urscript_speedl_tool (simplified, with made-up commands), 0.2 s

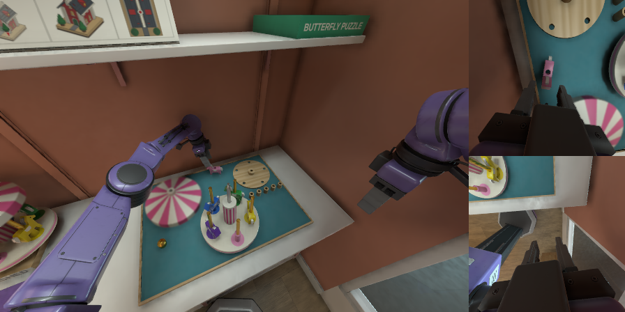R 311 313 191, 0 100 0, 88 0 48, 35. L -132 540 562, 24 97 1, 4 0 -100, 45. Base. Camera 1426, 0 67 74, 100 0 0

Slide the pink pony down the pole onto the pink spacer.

right: speedl(in_tool([0.000, 0.000, 0.000, 0.00, 0.00, 0.00]), a=5)
right: rq_move(160)
left: speedl(in_tool([-0.019, 0.005, 0.080, 0.00, 0.00, 0.00]), a=5)
left: rq_move(132)
set_base([0.000, 0.000, 0.00])
